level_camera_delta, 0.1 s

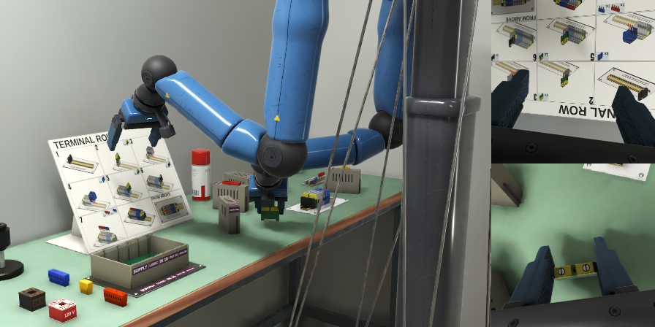R 66 442 1628, 8 71 70, 99 0 -12, 46. L -263 243 1482, -37 74 56, -83 0 -55, 94. Base. Camera 490, 0 20 98, 100 0 0

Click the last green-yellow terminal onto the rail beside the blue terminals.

R520483528500508500490 L500500500 B500500500
